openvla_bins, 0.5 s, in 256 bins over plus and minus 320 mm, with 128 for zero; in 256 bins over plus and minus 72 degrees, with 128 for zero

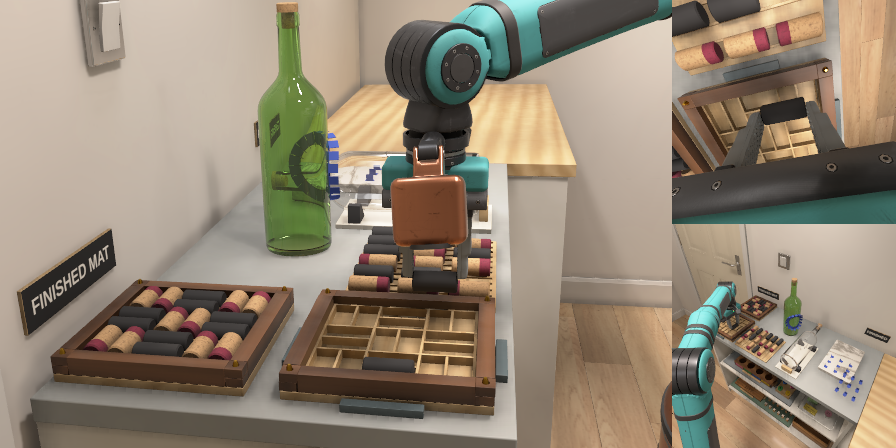R 111 46 872, 4 95 32, 98 3 -20, 49. Camera 405, -3 -95 -32

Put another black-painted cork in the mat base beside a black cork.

111 140 100 128 127 128 91
